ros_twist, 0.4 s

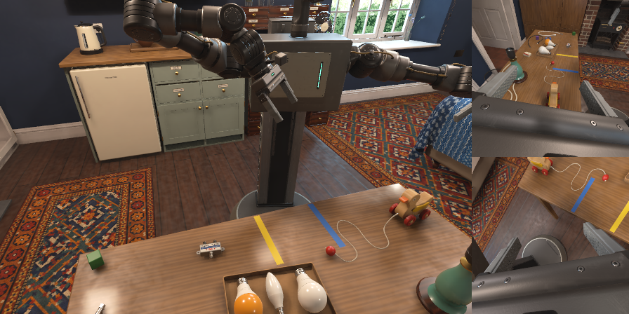R 380 -90 1064, 20 57 -80, 85 -51 -14, 110. L 518 395 1079, 41 -86 -31, -91 -37 -19, 110. Camera 1135 -249 1378, -84 1 -54, 1 100 -1

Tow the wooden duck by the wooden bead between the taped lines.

right_twist: {linear: {x: 0.004, y: 0.043, z: 0.000}, angular: {x: 0.00, y: 0.00, z: 0.10}}
right_gripper: {position: 0.110}
left_twist: {linear: {x: -0.047, y: 0.049, z: 0.000}, angular: {x: 0.00, y: 0.00, z: 0.10}}
left_gripper: {position: 0.110}
